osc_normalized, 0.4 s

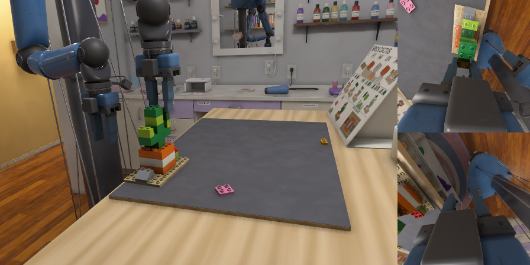R 300 -209 74, 0 0 -100, -98 -21 0, 43. L 464 -142 166, 0 -1 -100, -95 -32 0, 31. Base. Camera 1035 -624 321, -65 70 -29, 74 67 -5

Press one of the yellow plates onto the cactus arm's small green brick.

[0.000, 0.000, 0.000, 0.000, 0.000, 0.000, 0.08, 0.004, 0.005, -0.017, 0.000, 0.000, 0.000, 1.00, 0.000, 0.000, 0.000]
